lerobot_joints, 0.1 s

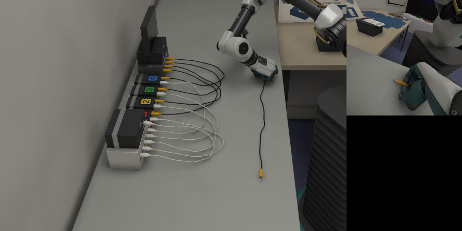R joints -17 114 112 -58 91 58, 246 -362 845, -19 -28 -94, -84 55 1, 0, tips 18 35 105, 19 57 107, 7 44 68, -10 41 60, -21 40 55. Torso joints 193. Base. Camera 1075 862 1815, -26 -74 -62, -92 39 -8
{"j1.pos": -17.4, "j2.pos": 113.5, "j3.pos": 112.1, "j4.pos": -58.2, "j5.pos": 91.5, "j6.pos": 58.1, "grip.pos": 0, "thumb_x.pos": 17.6, "thumb_y.pos": 34.9, "thumb_z.pos": 105.5, "index_x.pos": 18.6, "index_y.pos": 56.6, "index_z.pos": 107.4, "middle_x.pos": 6.8, "middle_y.pos": 44.1, "middle_z.pos": 67.5, "ring_x.pos": -9.6, "ring_y.pos": 40.9, "ring_z.pos": 60.0, "little_x.pos": -21.2, "little_y.pos": 40.0, "little_z.pos": 54.7, "t1.pos": 192.8, "forward.pos": 0.0, "left.pos": 0.0, "turn_left.pos": 0.0}

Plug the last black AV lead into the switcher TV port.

{"j1.pos": -16.5, "j2.pos": 113.2, "j3.pos": 112.1, "j4.pos": -58.2, "j5.pos": 92.4, "j6.pos": 58.3, "grip.pos": 0, "thumb_x.pos": 18.6, "thumb_y.pos": 44.4, "thumb_z.pos": 101.0, "index_x.pos": 20.1, "index_y.pos": 47.6, "index_z.pos": 102.9, "middle_x.pos": 6.8, "middle_y.pos": 43.7, "middle_z.pos": 67.7, "ring_x.pos": -9.6, "ring_y.pos": 41.7, "ring_z.pos": 60.1, "little_x.pos": -21.0, "little_y.pos": 40.5, "little_z.pos": 54.3, "t1.pos": 192.8, "forward.pos": 0.0, "left.pos": 0.0, "turn_left.pos": 0.0}
